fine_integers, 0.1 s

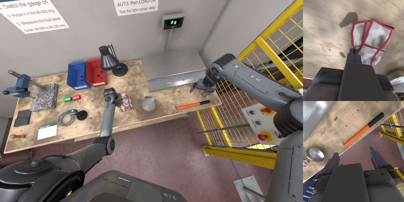R 604 -216 267, 0 0 -100, 0 -100 0, 94. L 449 388 25, 4 -4 -100, 63 -77 5, 3. Base. Camera 214 15 902, 35 10 -93, 27 -96 0
60359,-21594,26749,31410,-8,-15,9400,44923,38763,2460,29149,10384,358,344,0,0,0

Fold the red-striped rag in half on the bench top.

60372,-21568,26756,31412,-8,-10,9400,45363,38201,6163,29405,10386,657,503,-18,5,4
